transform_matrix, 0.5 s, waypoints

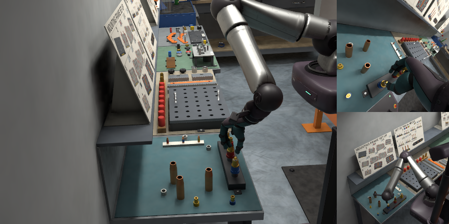R 405 129 137, 0 0 -100, 52 -85 0, 27, tips 15 26 125, 24 68 125, 6 68 125, -10 40 66, -21 39 59. Base. Camera 650 1075 753, -5 -89 -45, -100 8 -6
matrix: 0.855 0.519 -0.001 0.405 0.519 -0.855 -0.002 0.129 -0.002 0.001 -1.000 0.137; gripper: 0.027; thumb: 0.015 0.026 0.125; index: 0.024 0.068 0.125; middle: 0.006 0.068 0.125; ring: -0.010 0.040 0.066; little: -0.021 0.039 0.059
base: 0.000 0.000 0.000

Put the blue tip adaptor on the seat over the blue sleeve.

matrix: 0.414 0.910 0.004 0.421 0.910 -0.414 0.001 0.198 0.003 0.003 -1.000 0.097; gripper: 0.028; thumb: 0.015 0.025 0.124; index: 0.024 0.069 0.126; middle: 0.006 0.068 0.126
